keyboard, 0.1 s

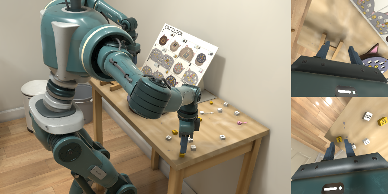R 165 693 930, 0 100 0, 9 0 100, 31. L -59 640 1516, -1 100 -1, 84 0 -55, 60. Base. Camera 1519, 2 47 88, 100 -4 0

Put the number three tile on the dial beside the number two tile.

R> f8 q1
